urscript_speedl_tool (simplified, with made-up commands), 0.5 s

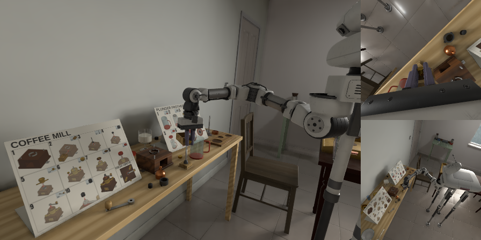R 53 320 849, 0 100 -1, -93 -1 -37, 14. Base. Camera 490, 1 24 97, 100 -3 0

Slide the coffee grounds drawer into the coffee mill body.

speedl(in_tool([0.029, 0.029, 0.130, 0.01, 0.00, -0.72]), a=5)
rq_move(255)
set_base([0.000, 0.000, 0.000])
